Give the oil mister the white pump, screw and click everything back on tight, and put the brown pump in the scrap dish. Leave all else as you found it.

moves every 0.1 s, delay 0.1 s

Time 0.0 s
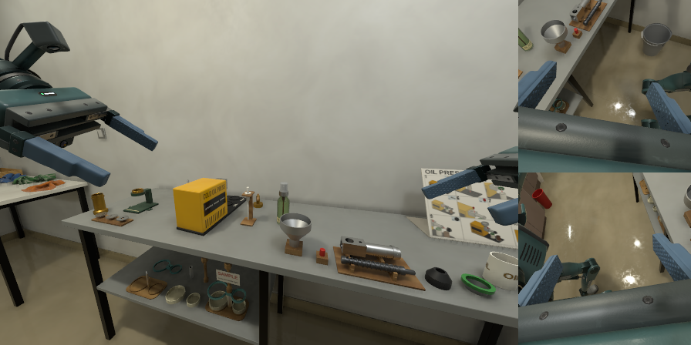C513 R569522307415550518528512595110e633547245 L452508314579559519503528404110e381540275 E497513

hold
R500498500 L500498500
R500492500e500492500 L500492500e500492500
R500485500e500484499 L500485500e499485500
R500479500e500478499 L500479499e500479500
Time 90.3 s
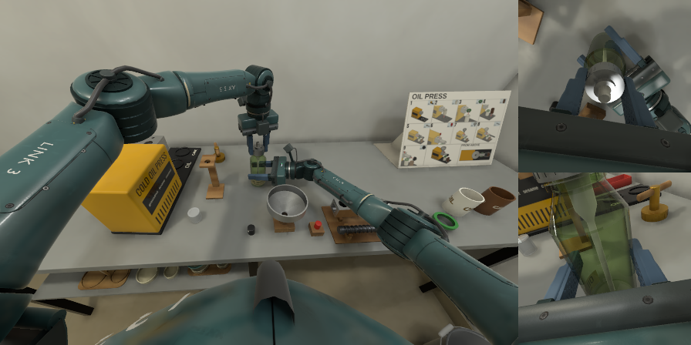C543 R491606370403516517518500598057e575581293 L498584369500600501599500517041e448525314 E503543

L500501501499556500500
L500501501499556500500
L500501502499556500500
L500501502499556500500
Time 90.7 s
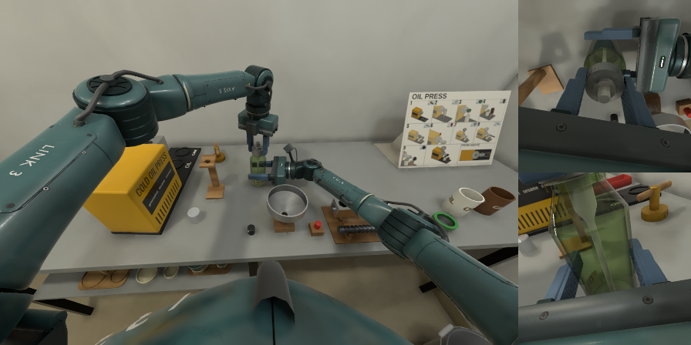C543 R491606370403516517518500598057e575581293 L498584369500600500579500438041e447527314 E503543

L501501501499556500500
L501501501499556499500
L501501501499556499500
L501501501499556499500
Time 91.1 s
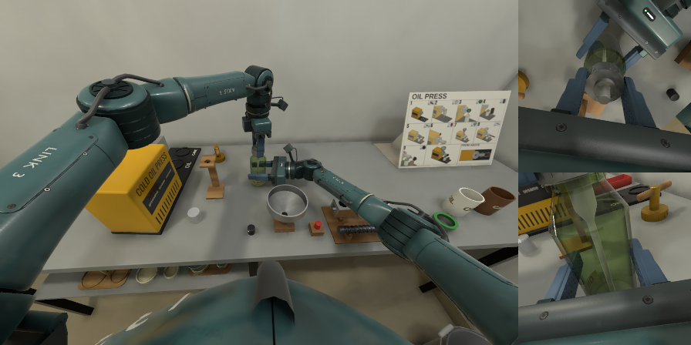C543 R491606370403516517518500598057e575581293 L498584369500600500508500400041e447528315 E503543

L501501501499556499500
L501501501499557500500
L501501501499557500500
L501501501499556500500
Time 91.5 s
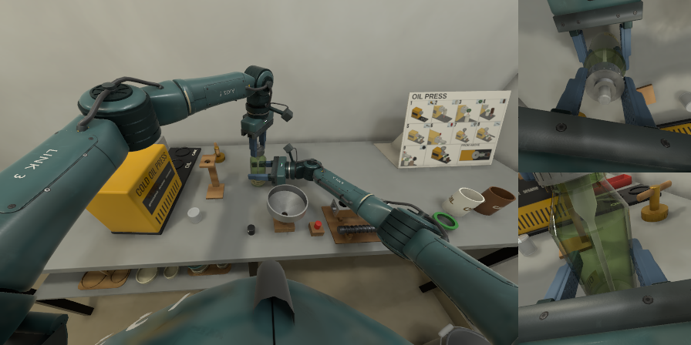C543 R491606370403516517518500598057e575581293 L498584369500600501431501428041e447530315 E503543

L500501500499556500500
L500501500499556500500e502498501
L500501501498557500500
L500501501499553501500
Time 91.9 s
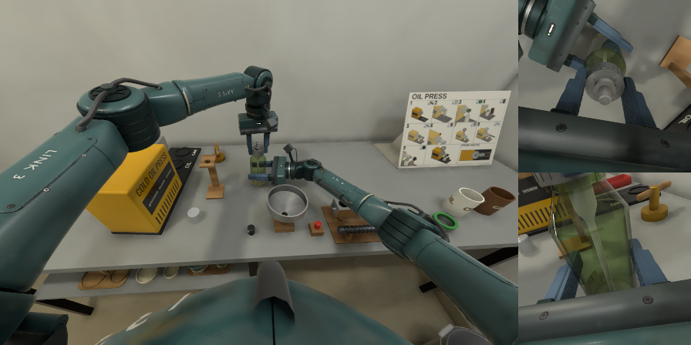C543 R491606370403516518519500598057e575581293 L498585369501600500400501500041e447530315 E503543

L500501500499535501500
L500501500500514500500
hold
hold
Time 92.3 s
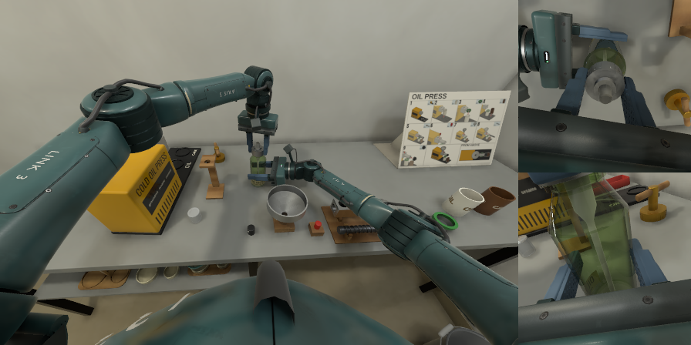C543 R491606370403516519519500598057e575582293 L498585369500600500404500529041e447530315 E503543

L500501501500503500519
hold
hold
hold
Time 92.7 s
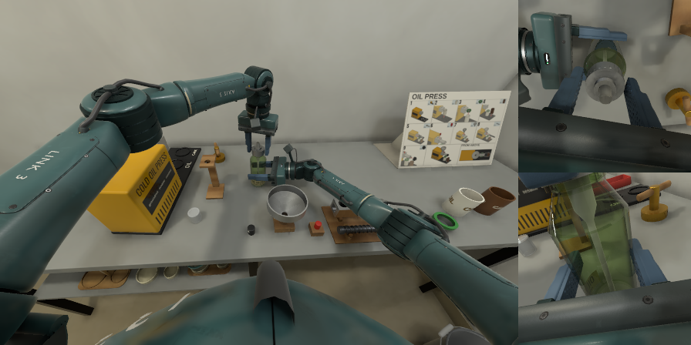C543 R491606370403516518518500598057e575581293 L498585369500600500405500531059e447530315 E503543

hold
hold
L500498501
L500488501
L500477500
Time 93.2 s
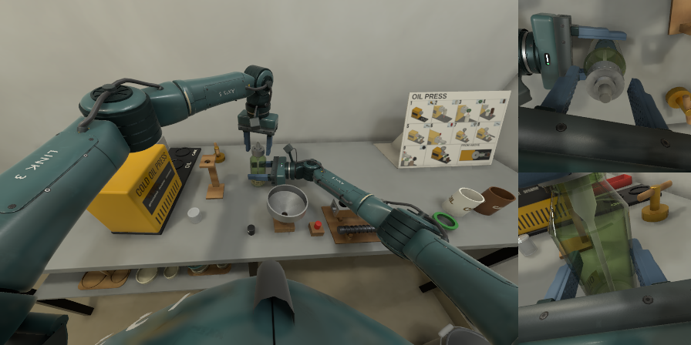C543 R491606370403516517517500598057e575581293 L498582369500600500405500531060e447529315 E503543

L499470498500497500500
L498471494501492500500
L496482486504483499500
L494495478506474498500
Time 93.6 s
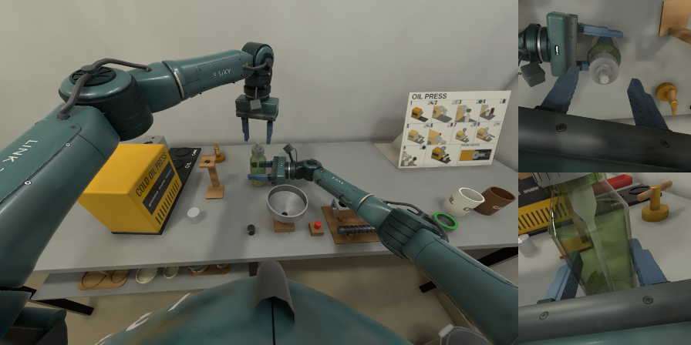C543 R491606370403516517517500598057e574581293 L497571365501600503402500519060e442523314 E503543

L493505473507467496500
L493510472508464494500
L493513471507464491500
L494515472506464489500
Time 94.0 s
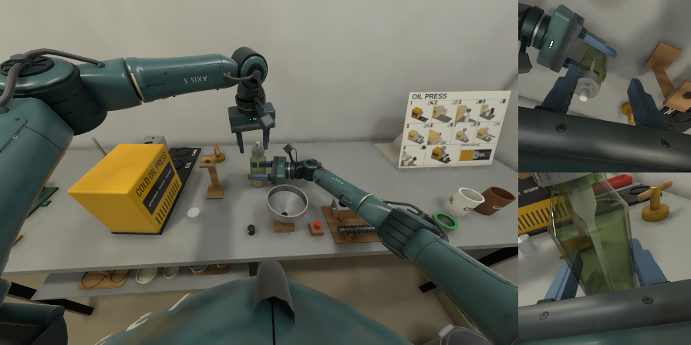C543 R491606370403516517517500598057e575581293 L494574353505599516405510469060e425521311 E503543

L494518473505464488500e472500492
L495520473504464487500
L495521473503465485500
L495522474501466483500
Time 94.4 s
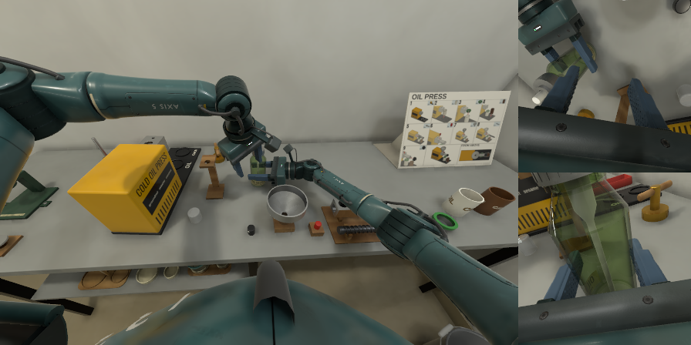C543 R491606370403516517517500598057e574581293 L492583341513595528437529428060e413522308 E503543

L495523475500466481500
L496523475499467480500
L496523474497468480500
L496522474495468479500
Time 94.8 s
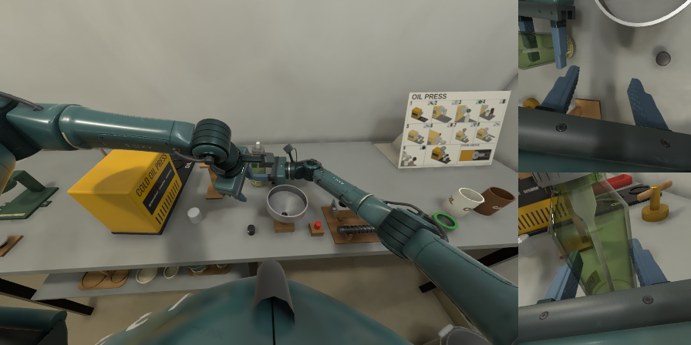C543 R491606370403516517517500598057e575581293 L490592329524590535488539409060e403531304 E503543

L496522475493469477500
L496522475492470477500
L496522475491471477500e478531483
L496521475490473477500
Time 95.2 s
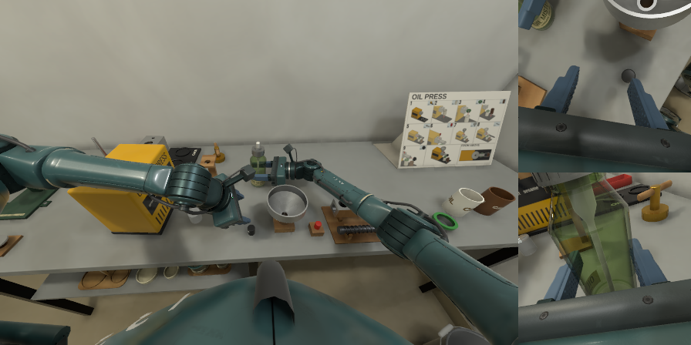C543 R491606370403516517517500598057e575581293 L488601318537584539541523412060e394544298 E503543

L496518479490477479500
L497514484491483484500
L499508491494491491500
hold
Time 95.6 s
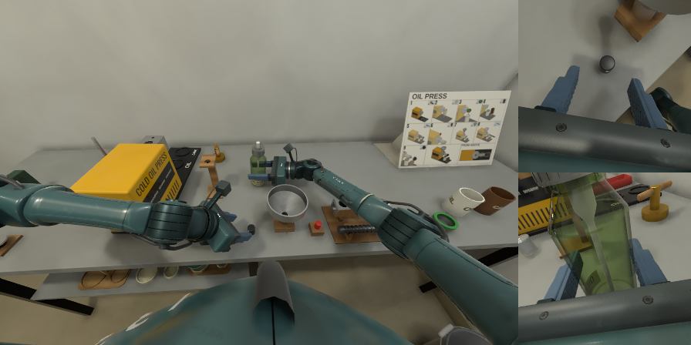C543 R491606370403516517518500598057e575581293 L487607310547579540565500424060e387554290 E503543

L500501501
L500501501500500500500
hold
hold
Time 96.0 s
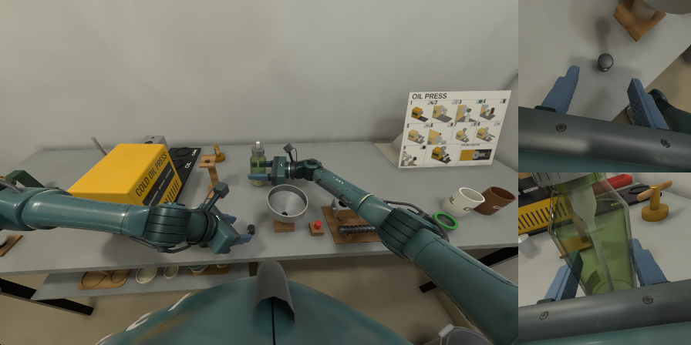C543 R491606370403516517517500598057e575581293 L487607310547579540565500424060e387554290 E503543

L505509506500500500486
L510518510
L513521511
L512520510
